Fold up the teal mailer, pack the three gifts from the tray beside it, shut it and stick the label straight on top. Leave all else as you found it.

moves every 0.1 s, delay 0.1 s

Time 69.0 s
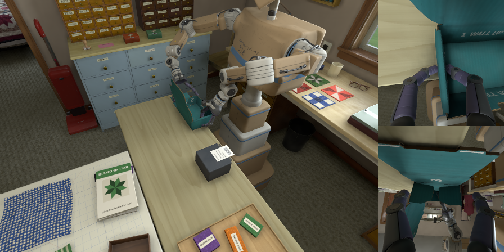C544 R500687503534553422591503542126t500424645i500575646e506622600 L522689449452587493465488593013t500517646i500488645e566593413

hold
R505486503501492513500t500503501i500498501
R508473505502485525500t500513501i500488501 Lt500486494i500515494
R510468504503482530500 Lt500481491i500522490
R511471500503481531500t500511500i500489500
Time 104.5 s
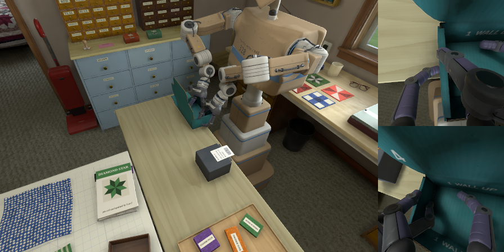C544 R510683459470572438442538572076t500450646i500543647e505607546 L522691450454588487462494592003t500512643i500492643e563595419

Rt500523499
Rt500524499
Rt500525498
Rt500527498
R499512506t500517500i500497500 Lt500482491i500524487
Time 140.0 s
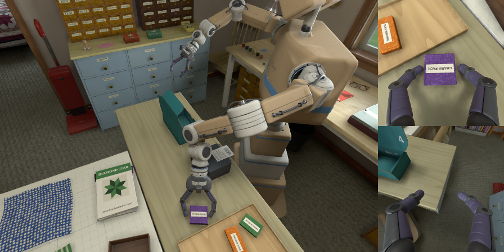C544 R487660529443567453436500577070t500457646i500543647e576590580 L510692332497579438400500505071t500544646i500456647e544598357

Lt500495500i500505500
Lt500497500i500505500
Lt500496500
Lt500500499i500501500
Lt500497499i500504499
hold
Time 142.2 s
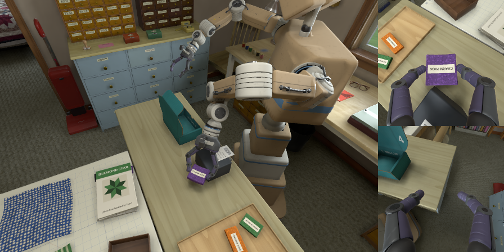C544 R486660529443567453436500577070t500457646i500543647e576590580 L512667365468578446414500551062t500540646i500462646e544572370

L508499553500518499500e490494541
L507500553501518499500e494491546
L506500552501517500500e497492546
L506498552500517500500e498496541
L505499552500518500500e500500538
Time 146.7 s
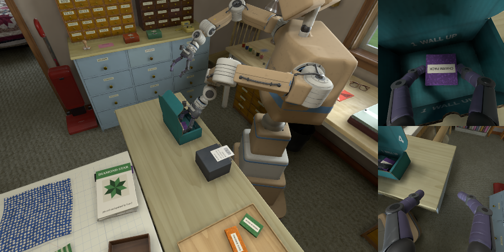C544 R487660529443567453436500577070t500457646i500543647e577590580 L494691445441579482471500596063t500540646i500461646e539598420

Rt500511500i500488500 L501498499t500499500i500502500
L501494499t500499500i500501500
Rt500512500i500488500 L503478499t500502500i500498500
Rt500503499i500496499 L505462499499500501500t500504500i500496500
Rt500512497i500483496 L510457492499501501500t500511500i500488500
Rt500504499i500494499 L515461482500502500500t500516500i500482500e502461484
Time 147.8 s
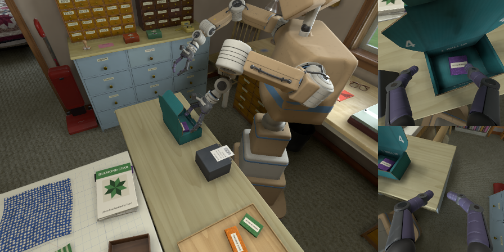C544 R486660529443567452436500576035t500473646i500524646e576590580 L507668426439578490483499598098t500558646i500444647e539573398

L529488454499507499500e509481462
L519493471500504499500
hold
hold
hold
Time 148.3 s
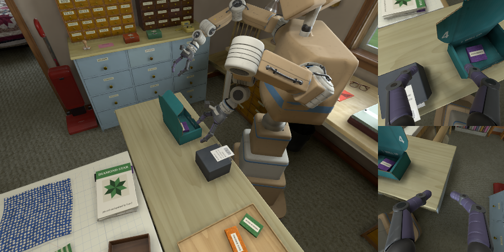C544 R487660529443567453436500577039t500472646i500527647e576590580 L516665411439579495491499600098t500558646i500443647e542568388

L502499500
hold
R502497498
R502497498
hold
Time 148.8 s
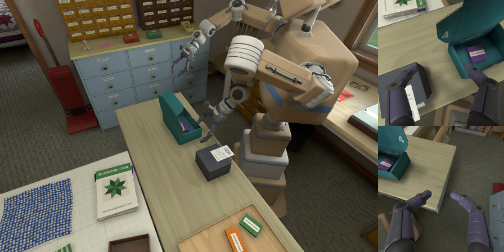C544 R487660529443567453436500577039t500472646i500528647e576590580 L516665411439579495491500600098t500558646i500443647e542567388

hold
B500500501
B500497507
B501492519
B503486534
B504480546
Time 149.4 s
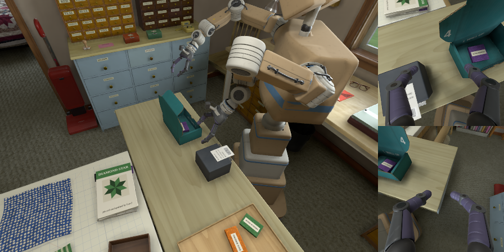C544 R484660526445567451433499574039t500472646i500528647e570590580 L518665409439579492487500599098t500558646i500443647e546567387

B505476557
L502498501 B506473566
B507470572
B507469574
B508468576
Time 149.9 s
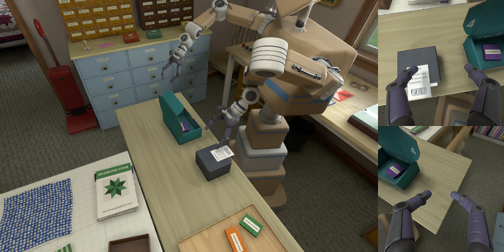C544 R472660506458567439418500557039t500472646i500528647e541590579 L531665400442579479465500594098t500558646i500443647e565567385

B507469573
B506472568
B505476559
B505479549
B503484536
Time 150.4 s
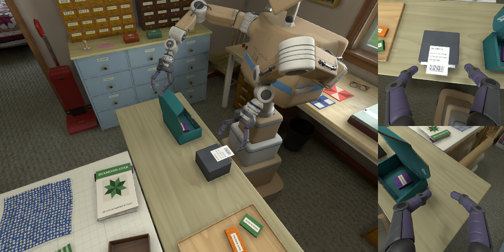C544 R463660483474567431406500535039t500472646i500528647e514590570 L547665395450579465443500582098t500558646i500443647e582567388

B502490523
hold
hold
hold
hold
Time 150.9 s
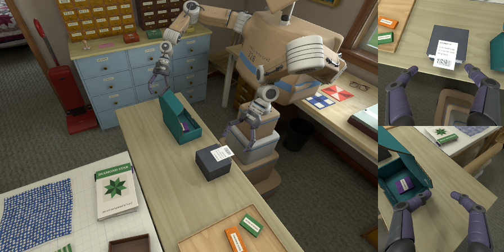C544 R462660477478567429404500529039t500472646i500528647e510590569 L551665394452579462438500579098t500558646i500443647e585567388

hold
L504500480500499500500
L508501458500498500500
L511502448500497500500e558524441
L510502447500497501500e565531446
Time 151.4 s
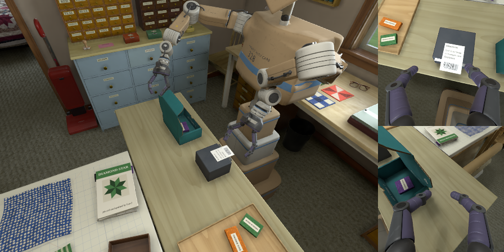C544 R462660477478567429404500529039t500472646i500528647e510590569 L552665383453579461437500577098t500558646i500443647e600572372

R502498500 L509501449500497500500e565538457
L509500450499497500500e561537469
L510501449499497500500e555534480
L509501450499497501500e548525489
L509501450500497501500e538519494
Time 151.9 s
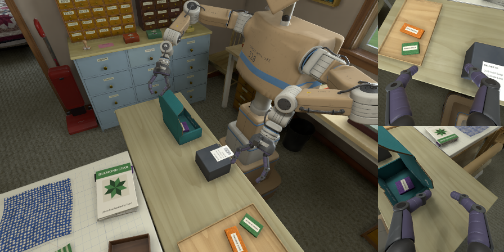C544 R463660477478567429404500529039t500472646i500528647e510590569 L556667355455579459432500573098t500558646i500443647e631589356

L509500449499497500500
L509501451499498500500
L507504453499498500500
L505511459499498501500
L502520467500498501500
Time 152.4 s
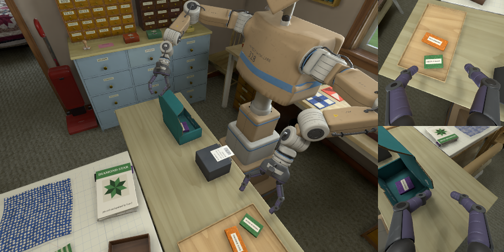C544 R463660477478567429404499529039t500472646i500528647e510590569 L560669328457579456428500570098t500558646i500443647e642595355

L499528480
L496531492499500500500
L497521499
L499506502
hold
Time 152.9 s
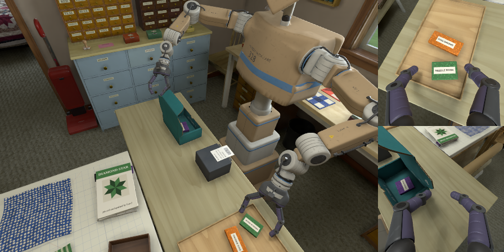C544 R462660477478567429404500529039t500472646i500528647e510590569 L559682319458579455427500569098t500558646i500443647e638599355

hold
hold
hold
L500498503
L499498504
hold
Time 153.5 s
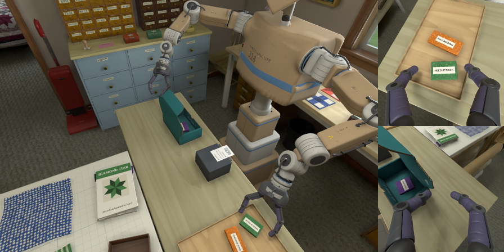C544 R463660477478567429404499529039t500472646i500528647e510590569 L559682320458579455427500569098t500558646i500443647e638599355

hold
hold
L501508500
L501518500
L501517500
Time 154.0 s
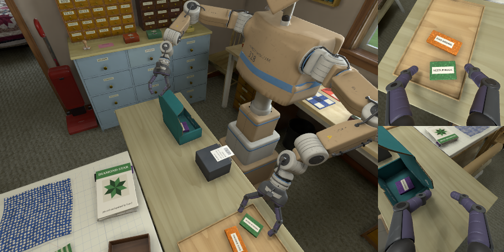C544 R463660477478567429404499529039t500472646i500528647e510590569 L558685320458579455428500569098t500558646i500443647e636600355

L501510501
L501507501
L501506501
hold
L501500501
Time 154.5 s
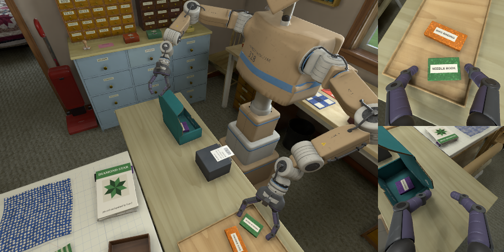C544 R463660477478567429404499529039t500472646i500528647e510590569 L558691320458579455428500569098t500558646i500443647e635602355

L501499501
hold
Lt500492500i500506500
Lt500486500i500512500
hold
Lt500492500i500512500
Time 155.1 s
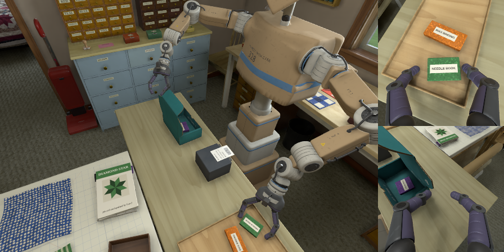C544 R463660477478567429404500529039t500472646i500528647e510590569 L558691320458579455428500569080t500547646i500451647e635602355

Lt500496500i500512500
Lt500497500i500505500
Lt500495500i500505500
Lt500493500i500505500
Lt500496500
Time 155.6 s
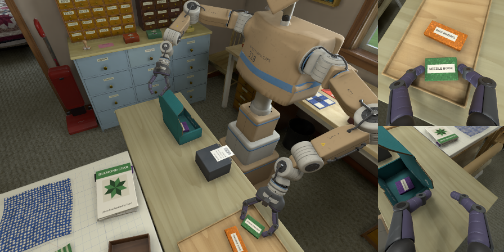C544 R463660477478567429404500529039t500472646i500528647e510590569 L558691320458579455428500569068t500542646i500458646e635602355

Lt500499500
Lt500495499i500512499
Lt500490499i500518498
Lt500489499i500518498
Lt500488498i500519497
Lt500487498
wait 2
L501491502
L500481502
L499466503501502501500
L497454507500503500500
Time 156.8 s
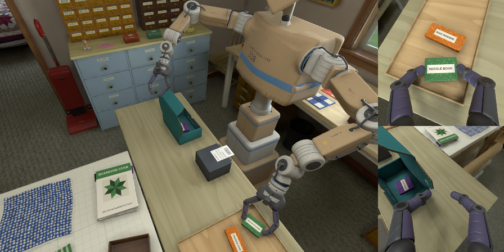C544 R463660477478567429404500529039t500472646i500528647e510590569 L558686320457579456428500569065t500541646i500459646e638600355

L493453517500504500500
L488459528500504500500
L483475538500504500500
L479488545500505499500
L478496547500505499500
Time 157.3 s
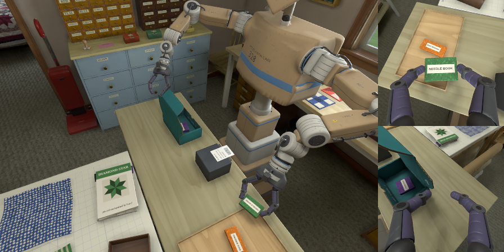C544 R463660477478567429404500529039t500472646i500528647e510590569 L552667333454579459433499574065t500541646i500459646e636594355

L479498548500505500500
L479498548500505500500e461491505
L479498548500505500500e458490508
L479498548500505500500e457491511
L479499548500504500500e455493515
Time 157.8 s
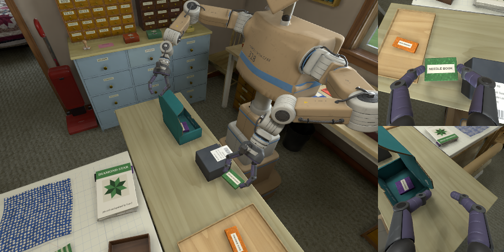C544 R463660477478567429404499529039t500472646i500528647e510590569 L541667359450579463440500580065t500541646i500459646e616590359

L479498548501505500500e454494518
L479499548501505500500e456495521
L479498548500505500500
L479499548500505500500
L479498548500505500500
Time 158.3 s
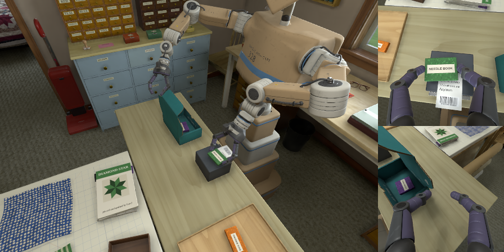C544 R462660477478567429404500529039t500472646i500528647e510590569 L529667384447579468448500585065t500541646i500459646e593587371

L480498547500505500500
L480499547500504500500e466493537
L478500548500504500500e468491541
L477500547500504500500e472497540
L476501545500504501500e476504538
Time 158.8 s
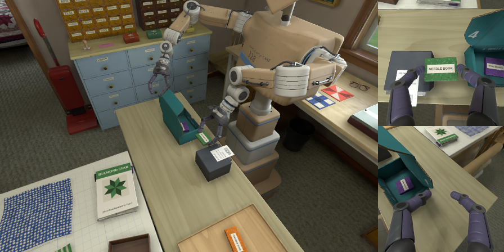C544 R462660477478567429404500529039t500472646i500528647e510590569 L517668410445579472455500589065t500541646i500459646e576584392

L475503543501503501500
L475505542501503500500
L474506542500503500500
L474505542500503501500
L473505544
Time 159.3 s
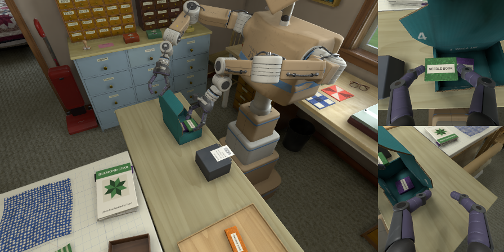C544 R462660477478567429404500529039t500472646i500528647e510590569 L503671434444579475460500591065t500541646i500459646e566590414

L476505539500502501500
L485503525500502501500
hold
hold
L502498498
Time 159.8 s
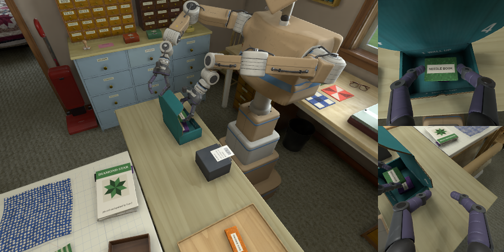C544 R462660477478567429404500529039t500472646i500528647e510590568 L495673447443579476462500592065t500541646i500459646e564593426

L501500500
L501511499
L500523497
L500526496
L500524497e500525500
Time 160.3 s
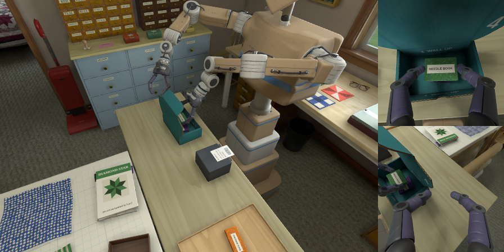C544 R462660477478567429404500529039t500472646i500528647e510590569 L494679447443579476462500592065t500541646i500459646e564599426

L500519498e500521498
L502514499e501518499
L502507500e501510501
hold
hold
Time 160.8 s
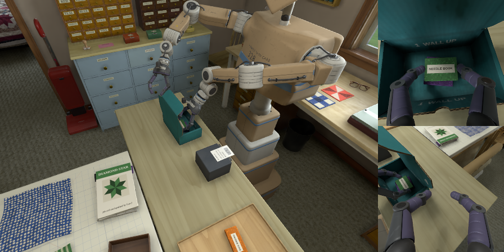C544 R462660477478567429404500529039t500472646i500528647e510589569 L494687446443579476462500592065t500541646i500459646e564606426

L502498499
Lt500491499i500514498
L502497499t500497500i500505500
L502494500t500501500i500499500
L504480501t500503500i500497500
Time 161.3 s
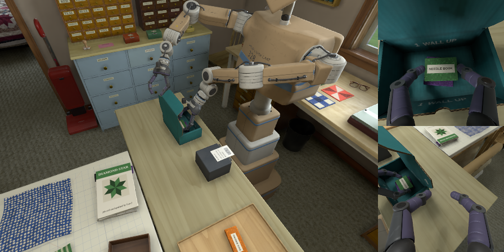C544 R462660477478567429404500529039t500472646i500528647e510589568 L494687446443578476462500592066t500541646i500459646e564605426

L507467500t500505500i500495500
L512464490t500517500i500483500
L518470479t500526500i500473500
L524480469t500524500i500476500
L528486462t500513499
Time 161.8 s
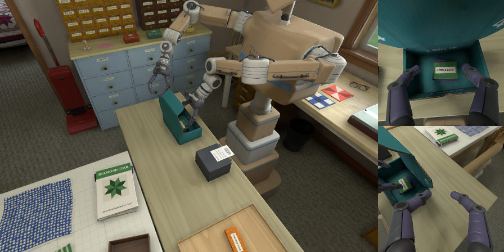C544 R462660477478567429404500529039t500472646i500528647e510589568 L499673441442578477462500593108t500563647i500438647e566594414

L529490459t500505499e514486459
L530492458e516481463
L531492458t500501500
L529492459
L524495455
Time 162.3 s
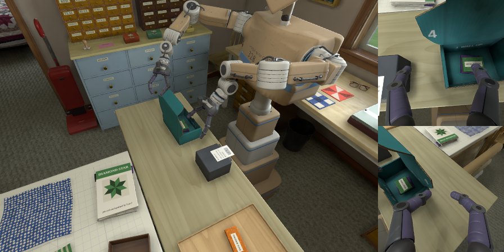C544 R462660477478567429404500529039t500472646i500528647e510590569 L513668420442578477462499593126t500572646i500429647e575586392

L519498449500501500500
L517499446
L517499447500501500500
L517499448500501499500
L517499449
